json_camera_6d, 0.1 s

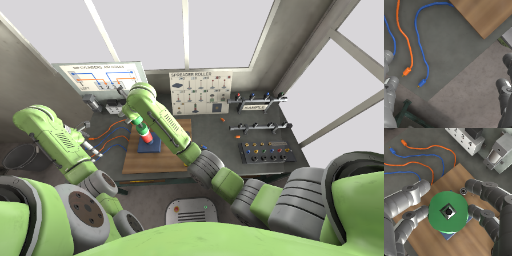R -283 -71 645, -51 9 86, 59 -69 42, 41, tips 19 -28 146, 18 28 147, -18 32 147, -18 -32 147. L -494 94 666, 4 49 87, 71 60 -37, 126, tips 18 74 147, 18 -74 147, -18 -74 147, -18 74 147. Base. Camera 837, 0 -53 -85
{"right": {"position": [-0.283, -0.071, 0.645], "rotation": [-0.623, -0.723, -0.298, 0.594, -0.685, 0.422], "gripper": 0.041, "thumb": [0.019, -0.028, 0.146], "index": [0.018, 0.028, 0.147], "middle": [-0.018, 0.032, 0.147], "ring": [-0.018, -0.032, 0.147]}, "left": {"position": [-0.494, 0.094, 0.666], "rotation": [0.706, -0.631, 0.321, 0.707, 0.601, -0.373], "gripper": 0.126, "thumb": [0.018, 0.074, 0.147], "index": [0.018, -0.074, 0.147], "middle": [-0.018, -0.074, 0.147], "ring": [-0.018, 0.074, 0.147]}, "base": [0.000, 0.000, 0.000]}

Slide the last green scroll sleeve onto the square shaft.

{"right": {"position": [-0.282, -0.059, 0.664], "rotation": [-0.623, -0.723, -0.299, 0.594, -0.685, 0.422], "gripper": 0.041, "thumb": [0.019, -0.029, 0.146], "index": [0.018, 0.029, 0.147], "middle": [-0.018, 0.001, 0.137], "ring": [-0.018, -0.001, 0.137]}, "left": {"position": [-0.494, 0.094, 0.666], "rotation": [0.706, -0.631, 0.322, 0.707, 0.601, -0.372], "gripper": 0.126, "thumb": [0.018, 0.074, 0.147], "index": [0.018, -0.074, 0.147], "middle": [-0.018, -0.074, 0.147], "ring": [-0.018, 0.074, 0.147]}, "base": [0.000, 0.000, 0.000]}
